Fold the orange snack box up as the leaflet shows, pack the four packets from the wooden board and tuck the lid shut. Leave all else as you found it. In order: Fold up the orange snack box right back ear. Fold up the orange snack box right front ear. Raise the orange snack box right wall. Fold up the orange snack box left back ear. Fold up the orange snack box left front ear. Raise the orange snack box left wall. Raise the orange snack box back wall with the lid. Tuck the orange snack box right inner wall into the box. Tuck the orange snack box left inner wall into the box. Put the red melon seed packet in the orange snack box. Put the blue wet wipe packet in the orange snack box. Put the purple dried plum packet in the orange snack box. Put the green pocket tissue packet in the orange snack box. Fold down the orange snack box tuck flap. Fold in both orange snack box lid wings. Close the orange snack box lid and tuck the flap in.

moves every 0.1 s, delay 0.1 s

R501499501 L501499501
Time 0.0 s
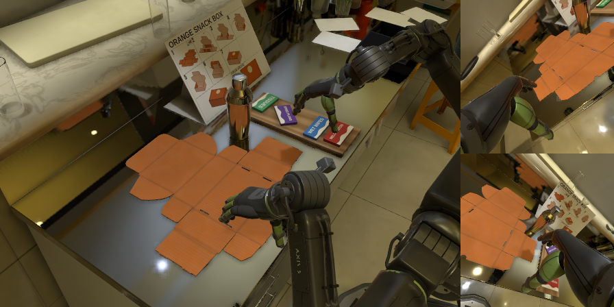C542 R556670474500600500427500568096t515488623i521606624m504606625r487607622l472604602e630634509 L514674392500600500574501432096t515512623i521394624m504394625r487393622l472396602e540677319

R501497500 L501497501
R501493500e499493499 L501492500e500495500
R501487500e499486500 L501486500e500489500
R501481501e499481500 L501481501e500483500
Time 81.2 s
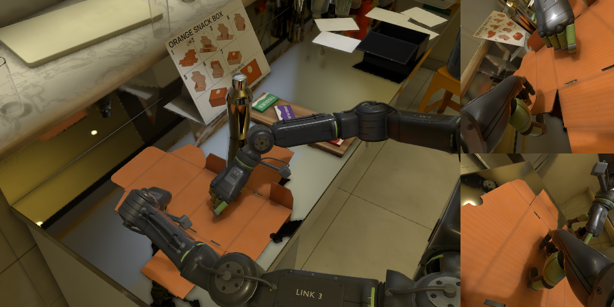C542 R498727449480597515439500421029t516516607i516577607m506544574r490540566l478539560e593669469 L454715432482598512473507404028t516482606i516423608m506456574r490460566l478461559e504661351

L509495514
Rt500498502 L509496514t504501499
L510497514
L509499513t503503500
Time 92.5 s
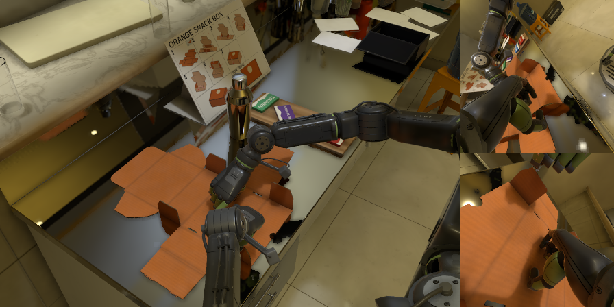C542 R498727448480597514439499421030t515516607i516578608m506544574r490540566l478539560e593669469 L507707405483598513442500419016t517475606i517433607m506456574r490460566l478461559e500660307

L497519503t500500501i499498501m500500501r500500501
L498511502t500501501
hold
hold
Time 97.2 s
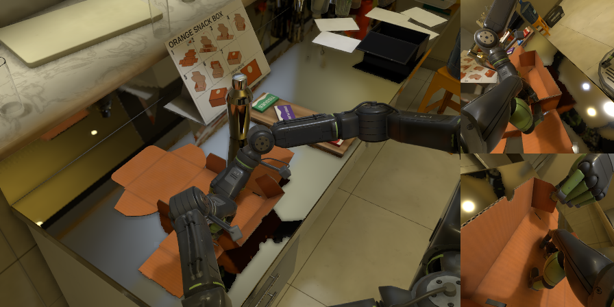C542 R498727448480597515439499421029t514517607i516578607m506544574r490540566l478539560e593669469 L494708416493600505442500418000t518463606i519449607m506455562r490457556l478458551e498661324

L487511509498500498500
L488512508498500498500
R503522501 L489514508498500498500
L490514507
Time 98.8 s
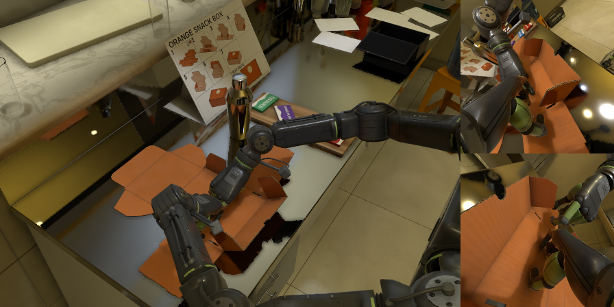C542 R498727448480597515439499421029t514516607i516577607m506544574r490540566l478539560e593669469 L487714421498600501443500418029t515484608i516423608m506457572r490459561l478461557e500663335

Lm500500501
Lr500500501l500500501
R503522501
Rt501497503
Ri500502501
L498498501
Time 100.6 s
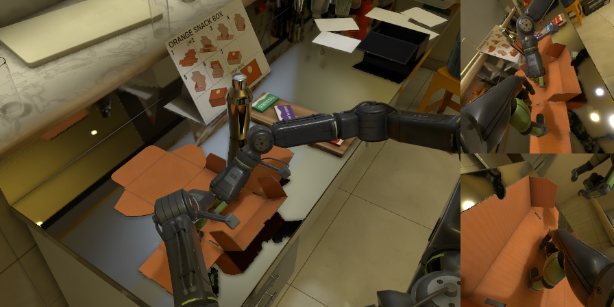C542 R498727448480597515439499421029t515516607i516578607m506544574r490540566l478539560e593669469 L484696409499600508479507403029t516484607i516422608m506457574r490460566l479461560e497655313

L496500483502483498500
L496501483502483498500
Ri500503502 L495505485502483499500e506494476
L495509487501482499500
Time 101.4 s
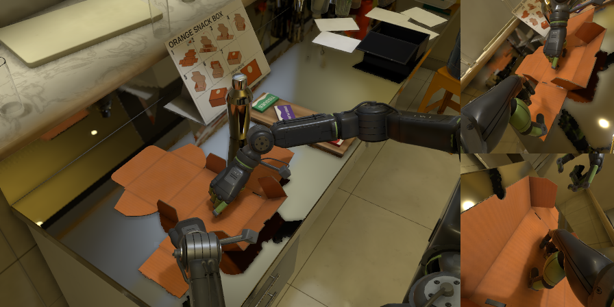C542 R498727448480597515439499421029t515516607i516578608m506544574r490540566l478539560e593669469 L480703396496599512532513406029t516484607i516422608m506457574r490460566l479461560e502654294

L495516499499491499500
Rt500495504 L497505501499497500500
hold
hold
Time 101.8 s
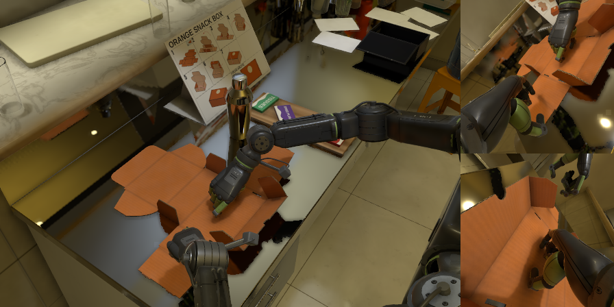C542 R498727448480597515439499421029t514516607i516577608m506544574r490540566l478539560e593669469 L479708395495599511543512410029t516484607i516422608m506457574r490460566l479461560e503657294

L496514499499493499500
L494527497499486499500
L494528498499488500500
Ri500504501 L495522500499494500500
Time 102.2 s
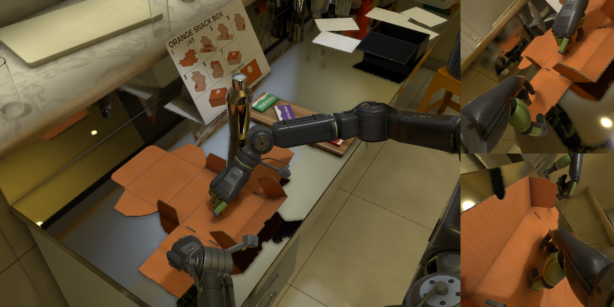C542 R498727448480597515439499421029t514516607i516577608m506544574r490540566l478539560e593669469 L478715394495599509554511417029t516484607i516422608m506457574r490460566l479461560e504660294

L497520501
Ri499504501 L499517501
L499511501
hold
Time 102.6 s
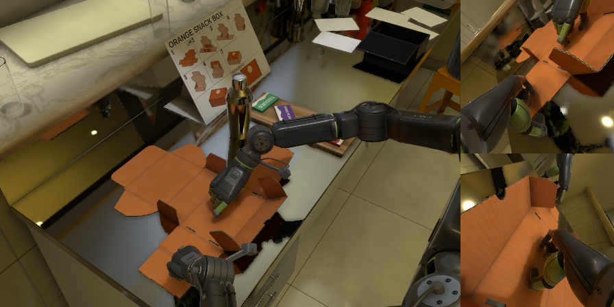C542 R498727448480597515439499421030t514516607i516578607m506544574r490540566l478539560e593669469 L477723393494599508557510418029t516484607i516422608m506457574r490460566l479461560e505664295

hold
hold
L495501502
L491501502500501500500
L492500502
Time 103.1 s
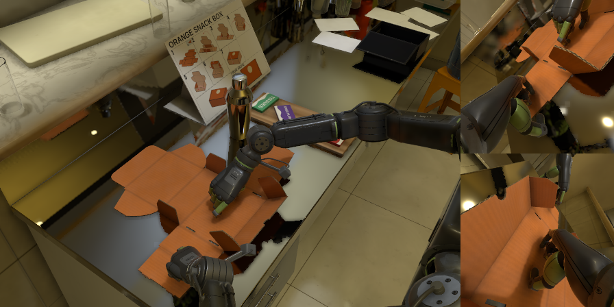C542 R498727448480597515439499421030t514516607i516578607m506544574r490540566l478539560e593669469 L476723394494599509556510418029t516484607i516422608m506457574r490460566l479461560e505665296

Rt500496504
hold
L499501502
Ri499503502
hold
L499502502
hold
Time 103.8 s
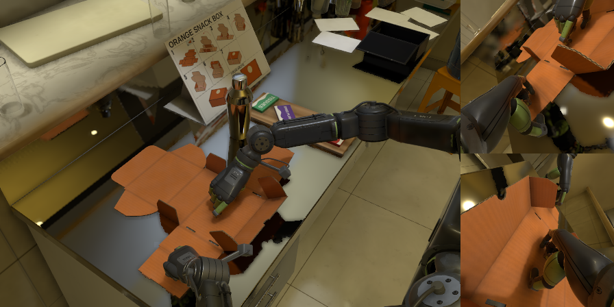C542 R498727448480597515439499421030t514516607i516578607m506544574r490540566l478539560e593669469 L475723394494599509556511418029t516484607i516422608m506457574r490460566l479461560e504664296

Rt501496504i500502502
L499501501
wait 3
L498502502
L498503502
L499503502
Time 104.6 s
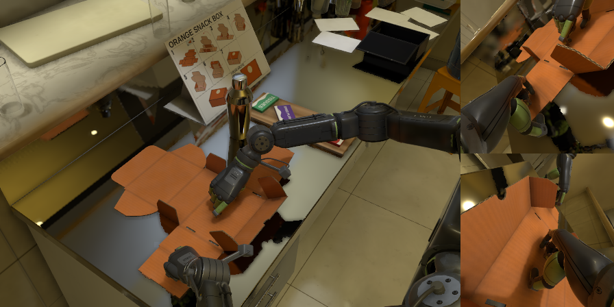C542 R498727448480597515439499421030t514516607i516578608m506544574r490540566l478539560e593669469 L475723394494599509556511418029t516484607i516422608m506457574r490460566l479461560e504665296

L498503502
L496503503
L495503503
L495503504
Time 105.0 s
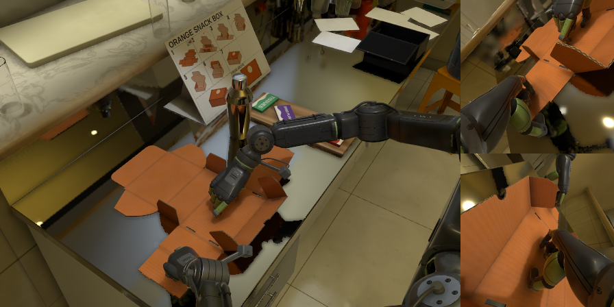C542 R498727448480597515439499421030t514516607i516578608m506544574r490540566l478539560e593669469 L475724394494599509556511418029t516484607i516422608m506457574r490460566l479461560e504665297

L496503504
L495503504
L495503503t501500500
hold
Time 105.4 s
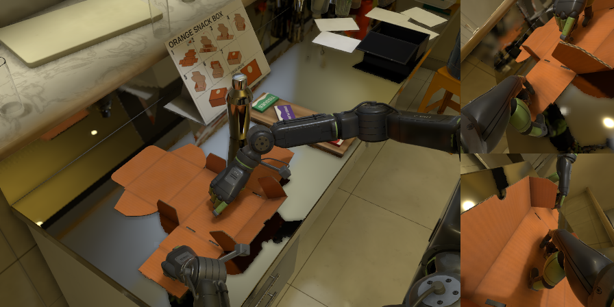C542 R498727448480597515439499421030t514516607i516578608m506544574r490540566l478539560e593669469 L473725395494599509556510418030t516484607i516422608m506457574r490460566l479461560e504665298

hold
hold
L498497503
L497492503t499500500
L497488504
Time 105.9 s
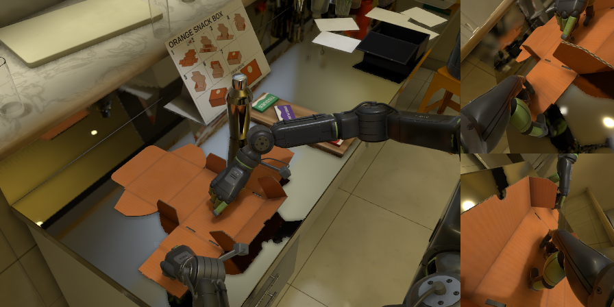C542 R498727448480597515439499421030t514516607i516578608m506544574r490540566l478539560e593669469 L473724395494599508556510418030t517484607i516422608m506457574r490460566l479461560e504665298

L498487504
L498486505500500501500t499498499
L498486506500500502500
L499486506500500503500
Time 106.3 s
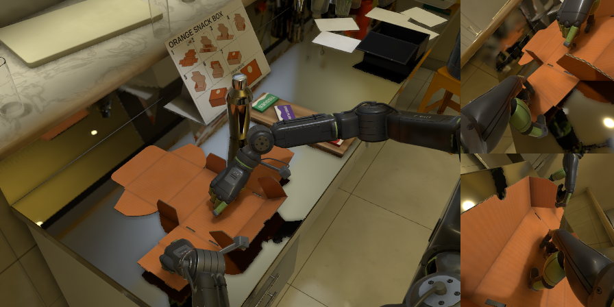C542 R498727448480597515439499421030t514516607i516578608m506544574r490540566l478539560e593669469 L473719396494599508556510418031t516485608i516422608m506457574r490460566l479461560e503663298

Ri500502501 L500487506500499504500t499497499
L500487507501499505500
Rt501497503 L500487508501500505500t499497498
L501487508501500505500
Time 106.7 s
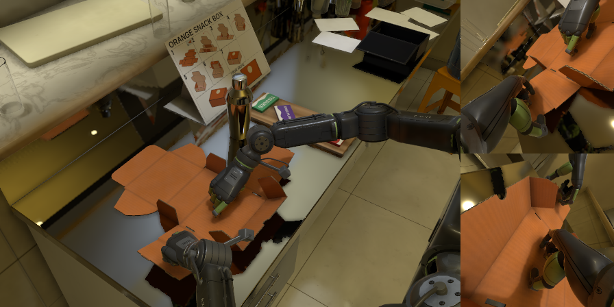C542 R498727448480597515439499421030t514516607i516578608m506544574r490540566l478539560e593669469 L474713398487599509556515418031t516485608i516422608m506457574r490460566l479461560e503663298

L501487509501499506500t499497498
L502488509500499506500
Ri500501502 L502488509500499506500
Rt502496504 L502488510501499506500
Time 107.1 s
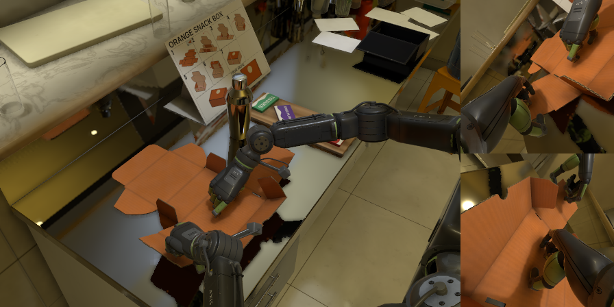C542 R497727448480597515439499421030t514516607i516579607m506544574r490540566l478539560e593669469 L475708400480597510555520419029t515484607i516422608m506457574r490460566l479461560e503663299

Ri500500502 L503488510501499506500
L503489510501499506500
Ri500500501 L503490510501499506500t500499499
L503490511501499506500
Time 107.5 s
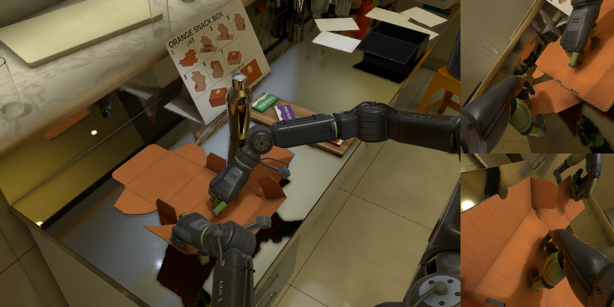C542 R497727448479597514439499421030t514516607i516578608m506544574r490540566l478539560e593669469 L477703403471595510555525420029t516483607i516422608m506457574r490460566l479461560e502664302

L504490511501499506500e497499510
L504490512500499506500
L504491512500499506500
L504492512501499506500
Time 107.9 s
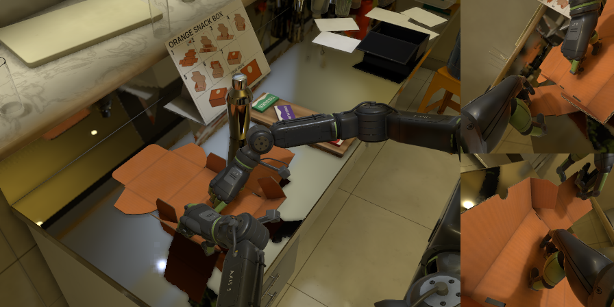C542 R497727448479597515439499421030t514516607i516578608m506544574r490540566l478539560e593669469 L479699406463592511553531421030t516484607i516422608m506457574r490460566l479461560e501664306

Ri500499501 L505492511501498506500
L506493504
L509495498500501500500t499500500
L508494496500506496500t500502500
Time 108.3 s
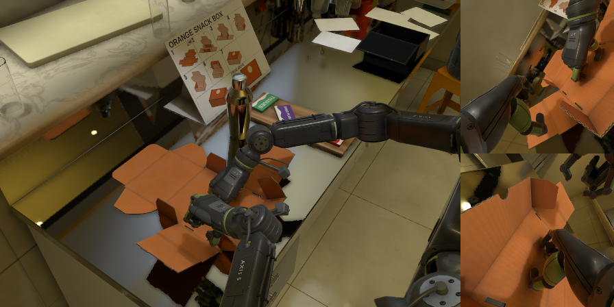C542 R497727448480597514439499421030t514516607i516578608m506544574r490540566l478539560e593669469 L482695409456589511553536423028t516482606i516422608m506457574r490460566l479461560e501666310

L505491498499511493500t500502501
L502488501499514492500
L501489504499515491500
L498491506498516491500
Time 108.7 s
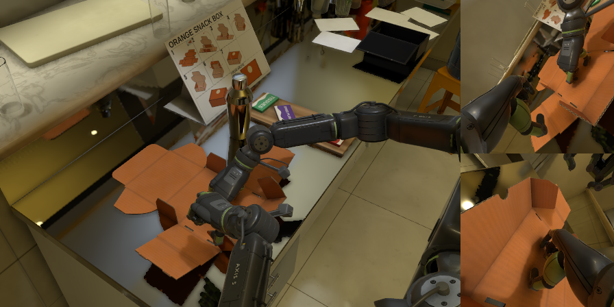C542 R497727448480597515439499421030t514516607i516578608m506544574r490540566l478539560e593669469 L486692408465592516543531415030t516484607i516422608m506457574r490460566l479461560e500661305

L495493507498516494500
L491497510497516498500
L487502512496517502500
L486505513496517504500
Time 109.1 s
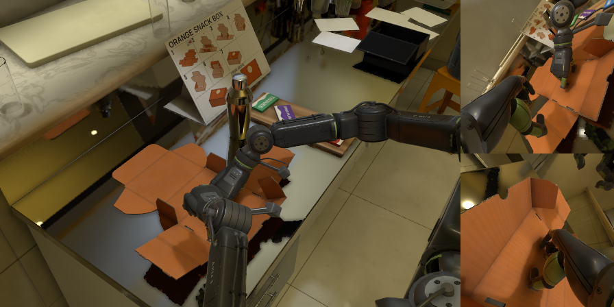C542 R497727448480597515439499421030t514516607i516578608m506544574r490540566l478539560e593669469 L484689411477595519524524406030t515484607i516422608m506457574r490460566l479461560e499655304

Ri500498500 L486505513496517505500
L486505512496517506500
L486505513496517506500
L486505513496517505500
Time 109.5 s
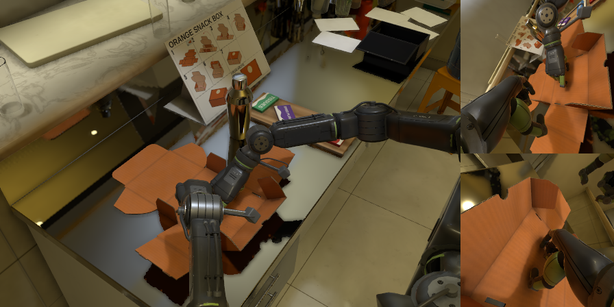C542 R497727448480597515439499421030t514516607i516578607m506544574r490540566l478539560e593669469 L479691416475595519497519402030t515484607i516422608m506457574r490460566l479461560e497653309

L486505513496517505500
L486505512496517506500
L486506512496517506500
L485506513496517505500
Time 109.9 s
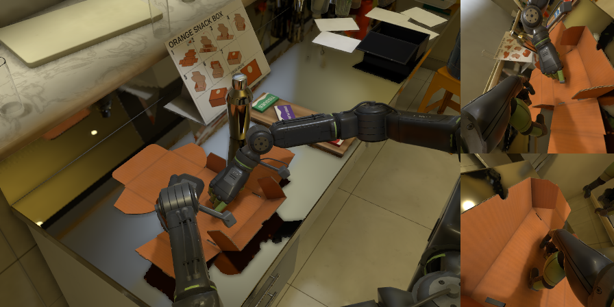C542 R497727448480597515439499421030t514516607i516578607m506544574r490540566l478539560e593669469 L473693421472594520470511405030t515484607i516422608m506457574r490460566l479461560e496653318

L484506515496517505500t501497499i501506500
L479509521496515505500t501495500i500501500
L475512528497512505500t500499500i500503500
Rt503496504 L478513527498507503500t500496500i500505500
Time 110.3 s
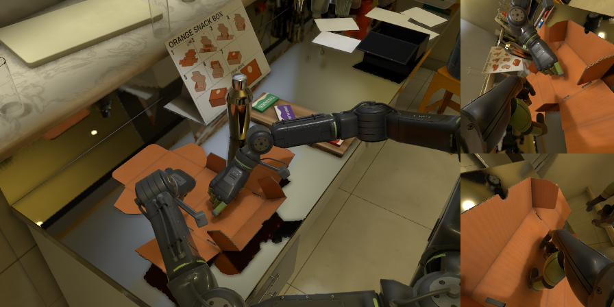C542 R497727448480597515439499421030t514516607i516578607m506544574r490540566l478539560e593669469 L466695428471593521447503415026t516482607i517425608m506457574r490460566l479461560e497654333

L483512521i501505500
L484511518t501496499i501505500
L485512517i500503500
Ri500499501 L489514513i500502500
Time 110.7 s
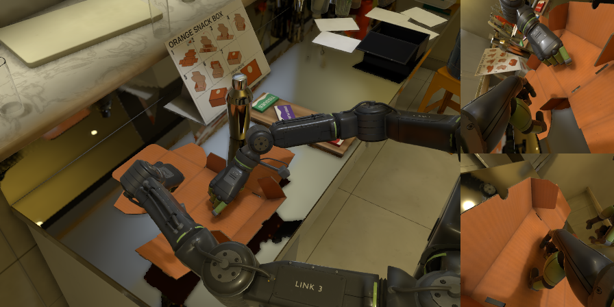C542 R497727448480597515439500421029t514516607i516578607m506544574r490540566l478539560e593669469 L458701438471593522441501419020t516478607i517430608m506457574r490460566l479461560e502653353

L494518506t501497500
L497519501t500498500i501503499l500500499e515497525
L498513500t500498500i500501500l501500500e509498513
L498504501499500501500t500498499i500503499l500500499
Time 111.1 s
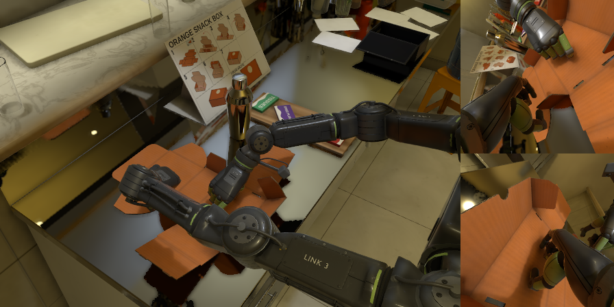C542 R497727448480597515439499421029t514516607i516578607m506544574r490540566l478539560e593669469 L456708441470593522441501419015t517475606i518433607m506457574r490460566l478461559e511651370

L498501500t500499500i499499500l501500500
hold
Lt500501501i500498501l500500501
hold
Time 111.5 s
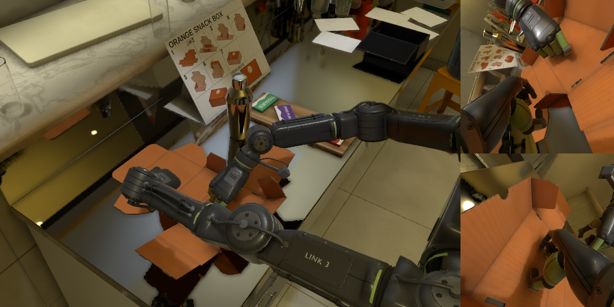C542 R497727448480597515439499421029t514516607i516578607m506544574r490540566l478539560e593669469 L456709441470593522441500419014t517474606i517433607m506457574r490460566l479461559e511651370

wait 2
L498500500e502497503
Ri500500501 Le503497503
Rt504496504
L499500501500500500500
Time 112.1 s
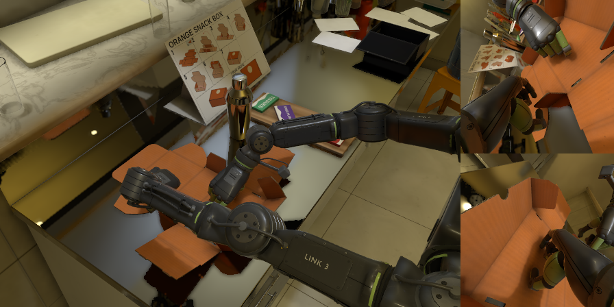C542 R497727448480597515439499421029t514516607i516578607m506544574r490540566l478539560e593669469 L455709441470593522441500419015t517474606i517432608m506457574r490460566l479461560e511651370

hold
L500503501
L500507501e497508493
Le497508492
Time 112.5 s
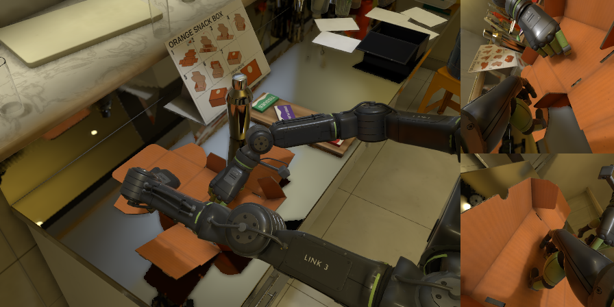C542 R497727448480597515439499421029t514516607i516578607m506544574r490540566l478539560e593669469 L455709441469593522441500419015t517474606i517432608m506457574r490460566l479461560e511651370

L499502500
hold
hold
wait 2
L500502500e498504496
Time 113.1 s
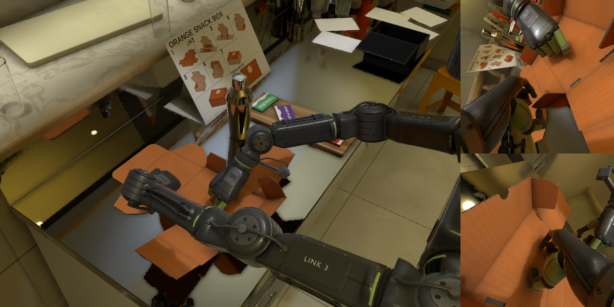C542 R497727448480597515439499421029t514516607i516578607m506544574r490540566l478539560e593669469 L455710441469593522441500419015t517474606i517432608m506457574r490460566l479461560e510653369

L500503500e498504496
L499503500e499502498
hold
hold
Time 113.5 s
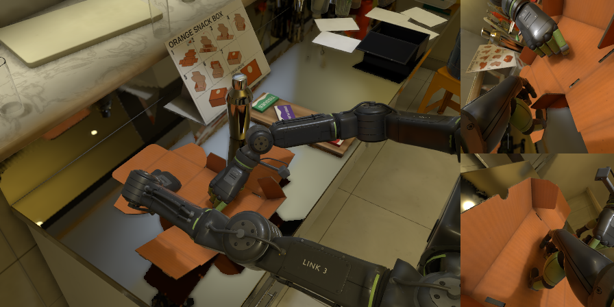C542 R497727448480597515439499421029t514516607i516578607m506544574r490540566l478539560e593669469 L456711441469593522441500419015t517474606i517432608m506457574r490460566l479461560e510654368

hold
L500501501
L500502500
hold
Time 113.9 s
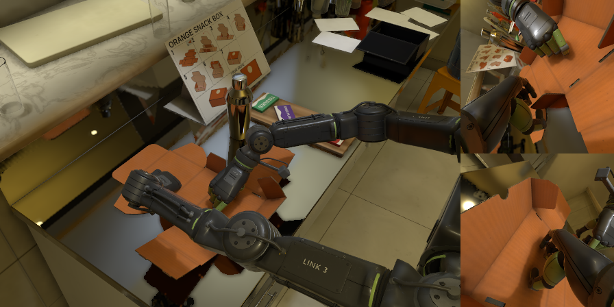C542 R497727448480597515439499421029t514516607i516578607m506544574r490540566l478539560e593670469 L456711441469593522441500419015t517474606i517432608m506457574r490460566l479461560e510654368

hold
hold
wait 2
L497505502503501503500
L496509503505502506500
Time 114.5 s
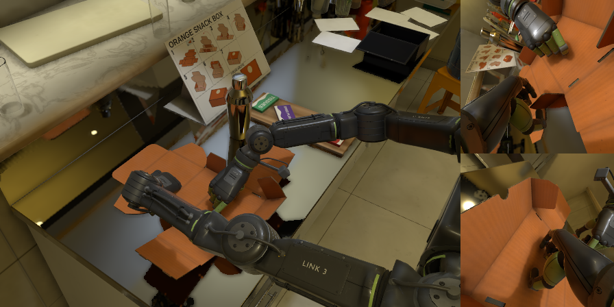C542 R497727448480597515439499421029t514516607i516578607m506544574r490540566l478539560e593670469 L456711441469592522441500419015t517474606i517432608m506457574r490460566l479461560e509655367

L495511501505502507500
L495510502505502506500m500500501
L496507502503502504500
hold
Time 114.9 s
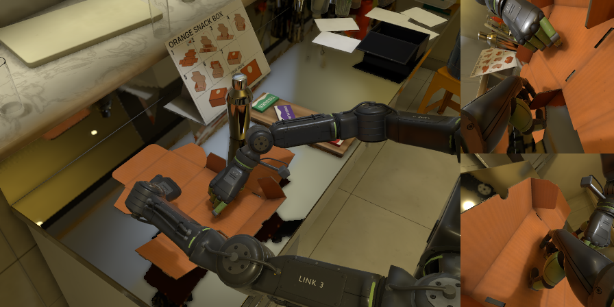C542 R497727448480597515439499421029t514516607i516578607m506544574r490540566l478539560e593670469 L453715442461587530439500421015t517474606i517432608m506457574r490460566l479461560e507661360

hold
hold
Lt500495500i500505500
hold
Li500505500
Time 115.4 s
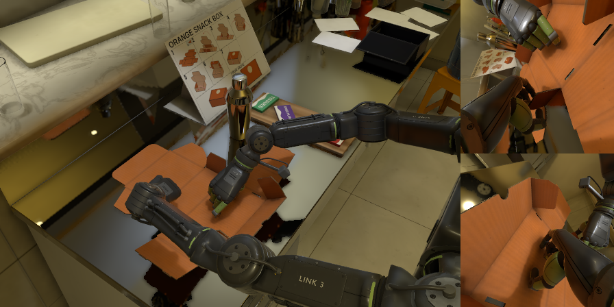C542 R497727448480597515439499421029t514516607i516578607m506544574r490540566l478539560e593670469 L453715443461587531438500421012t517472607i517434608m506457574r490460566l479461560e507661360

Li501505500
Li501505500
Lt501498500i501505500
Lt500497500i500505500
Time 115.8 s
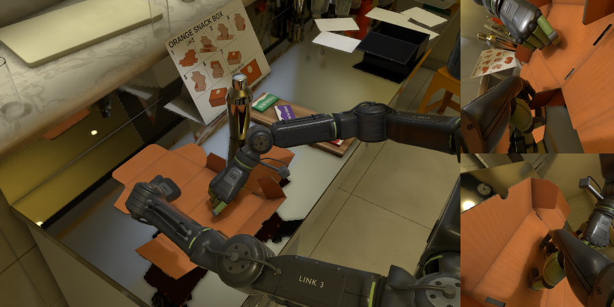C542 R497727448480597515439499421029t514516607i516578607m506544574r490540566l478539560e593670469 L453715443461587531438500421006t517469607i518440608m507457574r490460566l479461560e507661360

Ri500500502 Lt500496500i500505500
Lt500496500i501505500
Lt500496500i501505500
hold
